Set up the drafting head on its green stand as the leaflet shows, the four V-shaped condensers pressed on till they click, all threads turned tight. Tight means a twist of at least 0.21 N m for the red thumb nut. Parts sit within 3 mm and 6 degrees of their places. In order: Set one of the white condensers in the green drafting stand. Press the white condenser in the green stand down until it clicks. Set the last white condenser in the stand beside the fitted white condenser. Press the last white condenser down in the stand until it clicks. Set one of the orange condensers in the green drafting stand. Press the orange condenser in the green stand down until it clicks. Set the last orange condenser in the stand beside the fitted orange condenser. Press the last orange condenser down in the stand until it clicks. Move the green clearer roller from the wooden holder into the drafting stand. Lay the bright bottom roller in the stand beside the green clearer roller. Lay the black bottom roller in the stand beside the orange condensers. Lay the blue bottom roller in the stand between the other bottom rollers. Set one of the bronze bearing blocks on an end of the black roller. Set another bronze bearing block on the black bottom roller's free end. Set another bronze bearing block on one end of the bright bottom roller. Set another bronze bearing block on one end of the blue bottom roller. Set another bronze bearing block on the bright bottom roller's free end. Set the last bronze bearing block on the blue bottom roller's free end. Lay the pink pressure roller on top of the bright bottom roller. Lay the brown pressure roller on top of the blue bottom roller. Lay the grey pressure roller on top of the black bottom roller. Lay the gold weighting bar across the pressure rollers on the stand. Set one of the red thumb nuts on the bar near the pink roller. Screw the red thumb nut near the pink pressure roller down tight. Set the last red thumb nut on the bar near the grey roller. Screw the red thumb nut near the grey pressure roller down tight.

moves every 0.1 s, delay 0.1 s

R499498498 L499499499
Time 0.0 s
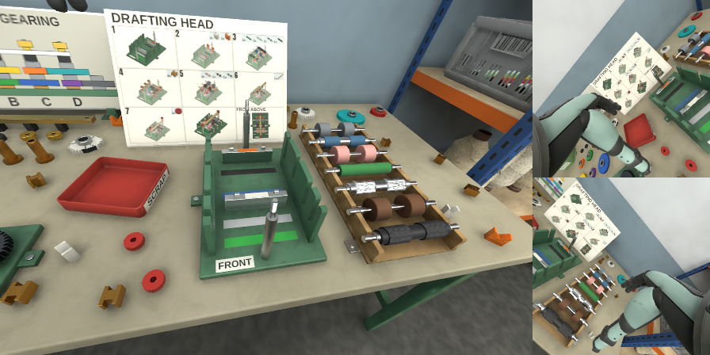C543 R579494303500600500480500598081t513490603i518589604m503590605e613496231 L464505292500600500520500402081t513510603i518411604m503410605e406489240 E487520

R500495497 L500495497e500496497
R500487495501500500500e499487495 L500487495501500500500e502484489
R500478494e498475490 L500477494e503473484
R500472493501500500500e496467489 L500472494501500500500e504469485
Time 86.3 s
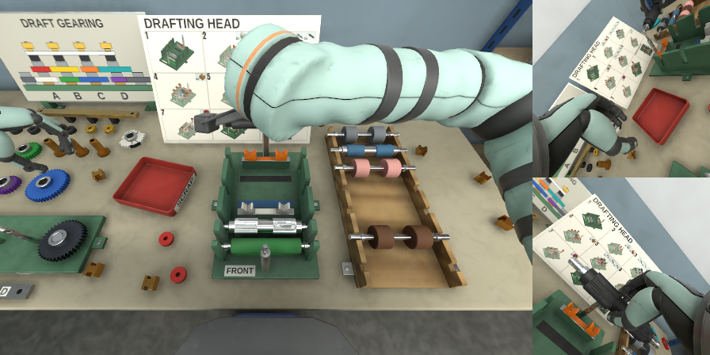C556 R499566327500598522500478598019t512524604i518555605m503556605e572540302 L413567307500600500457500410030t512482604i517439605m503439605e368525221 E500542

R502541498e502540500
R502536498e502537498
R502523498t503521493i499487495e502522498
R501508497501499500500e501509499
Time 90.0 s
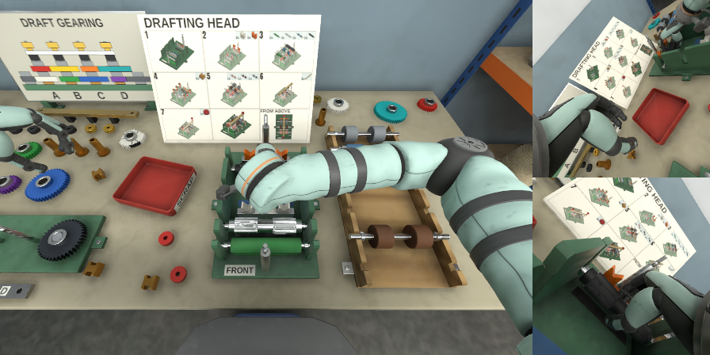C556 R498602327505597522501478597030t512517605i517560605m503560605e571565300 L413566307500600500457500410030t512482604i517439605m503439605e368525221 E500542

R501496499
R503485498
R506472497499500500500
R514460500498500500500
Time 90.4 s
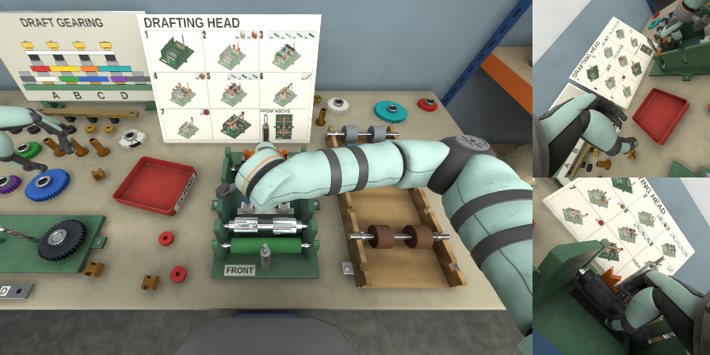C556 R499598327505597522501478597031t513518605i517561605m503561605e572561301 L413566307500600500457500410030t512482604i517439605m503439605e368525221 E500542

R523453505496500501500
R537460510494500501500
R549472514492500501500
R556485516491500501500
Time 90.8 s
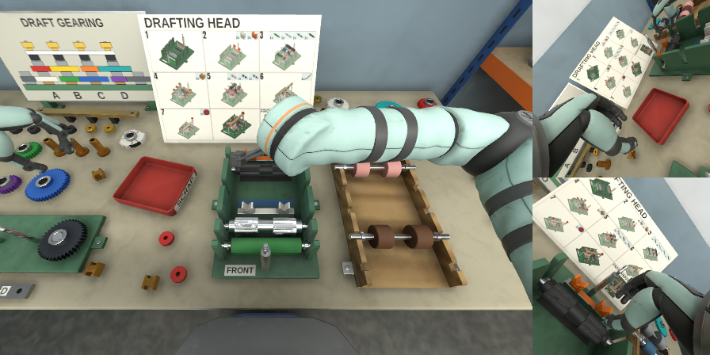C556 R512581330503599515501485599031t513518605i517561605m503561605e588551298 L413566307500600500457500410030t512482604i517439605m503439605e368525221 E500542

R558494516490500501500
R558498516490500501500
R558499517491500500500e535505474
R558501517491499500500e529506475
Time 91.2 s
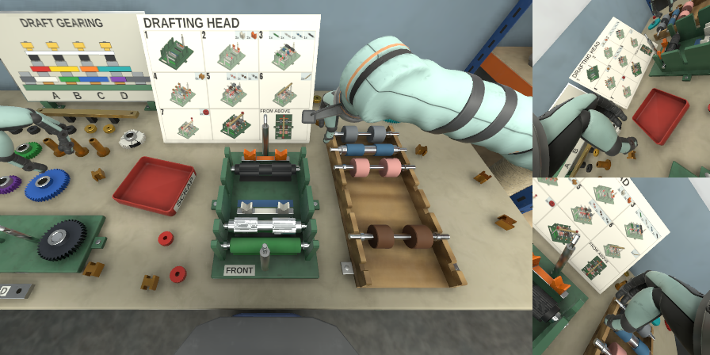C556 R536579337501600500501500600031t513518605i517561605m503561605e606552286 L413566307500600500457500410030t512482604i517439605m503439605e368525221 E500542

R557506516491499501500e523505477
R550518514492500501500e517509481
R542529511493500500500e511515486
R529530508495500499500
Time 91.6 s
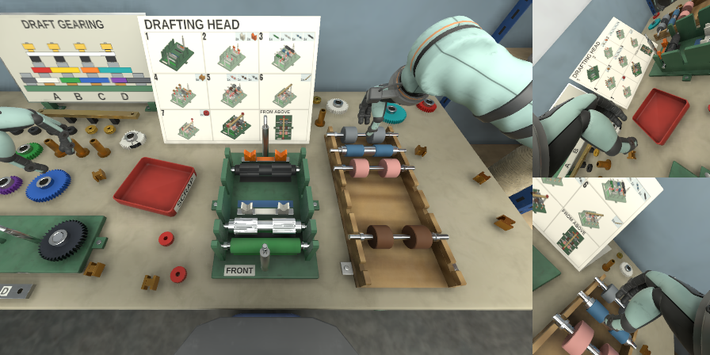C556 R560585344499599486500514599031t513518605i517561605m503561605e615556277 L413567307500600500457500410030t512482604i517439605m503439605e368526221 E500542

R516524504
R507513501500500500500
R502503499500500500500
hold
